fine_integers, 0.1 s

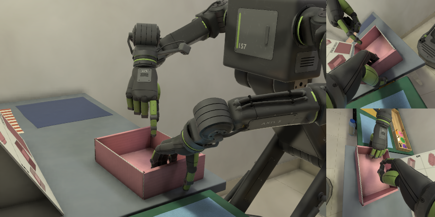R 512 58 113, -9 -11 -99, 56 82 -14, 0, tips 33 78 95, 29 109 121, 5 41 64, -10 37 58, -22 37 55. L 525 212 22, 0 -7 -100, -2 100 -7, 39, tips 14 -18 125, 21 -73 125, 4 -72 125, -13 -73 121, -28 -75 109. Base. Camera 981 828 438, -53 -79 -31, -84 54 3
51228,5782,11300,-9167,-29401,2009,0,3289,7778,9477,2892,10944,12120,510,4060,6394,-966,3744,5826,-2195,3747,5450,52527,21225,2241,276,-31339,1128,3934,1446,-1803,12453,2072,-7253,12513,388,-7221,12519,-1251,-7294,12138,-2776,-7462,10883,0,0,0

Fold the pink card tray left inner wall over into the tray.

51185,5782,11330,-9167,-29405,2002,25,3288,7771,9474,2888,10925,12158,516,3981,6470,-981,3773,5819,-2163,3755,5484,52537,21148,4864,280,-31346,1163,3783,1498,-2013,12452,2075,-7283,12514,392,-7233,12496,-1245,-7234,12132,-2754,-7416,10930,-7,11,3
